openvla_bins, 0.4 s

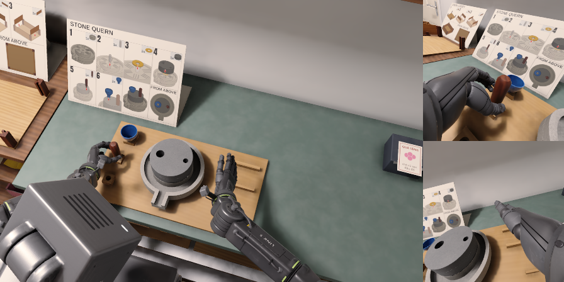R -9 96 1162, -61 -14 78, 66 -64 40, 25, tips 47 87 63, 23 120 81, 4 129 86, -15 122 82, -34 103 72. L -317 36 1319, 63 -12 77, 61 68 -40, 35, tips 13 -15 105, 20 -62 105, 5 -62 105, -9 -34 56, -18 -33 50. Base. Camera 1219, 2 -52 -85

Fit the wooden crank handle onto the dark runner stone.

128 128 128 128 128 128 77 128 128 128 128 128 128 128 128 128 128 128 128 128 128 128 128 128 128 128 128 128 28 128 123 128 128 133 128 128 133 128 128 128 128 128 128 128 128 128 128
